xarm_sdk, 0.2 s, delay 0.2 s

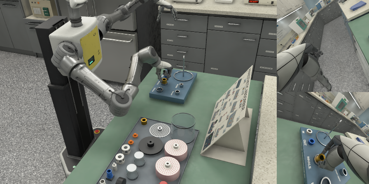R 540 73 75, 0 1 -100, 73 68 0, 14, tips 15 30 134, 16 71 135, 7 48 68, -11 46 60. L 443 540 275, -1 -1 -100, -93 -36 1, 104, tips 9 10 133, 25 -112 135, 7 -113 135, -11 -113 131. Base. Camera 888 -1304 954, -29 77 -56, 95 31 -7
right.set_servo_cartesian([540.0, 72.8, 75.1, 179.9, -0.4, 133.1])
right.set_gripper_position(112)
right.move_thumb(15.1, 29.6, 134.4)
right.move_index(16.4, 70.7, 135.0)
right.move_middle(7.1, 48.4, 67.6)
right.move_ring(-11.1, 46.4, 59.9)
left.set_servo_cartesian([443.4, 539.8, 274.6, 179.6, -0.2, -68.9])
left.set_gripper_position(850)
left.move_thumb(8.8, 9.9, 133.1)
left.move_index(24.9, -112.5, 134.8)
left.move_middle(6.5, -112.6, 135.3)
left.move_ring(-11.4, -113.2, 131.3)
base.move(0.0, 0.0, 0.0)

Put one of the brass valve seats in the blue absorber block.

right.set_servo_cartesian([539.0, 72.9, 68.1, 179.9, -0.4, 133.1])
right.set_gripper_position(0)
right.move_thumb(15.2, 43.2, 130.8)
right.move_index(18.3, 58.4, 132.1)
right.move_middle(7.1, 48.3, 67.6)
right.move_ring(-11.1, 45.5, 60.5)
left.set_servo_cartesian([443.4, 539.7, 274.6, 179.6, -0.2, -68.9])
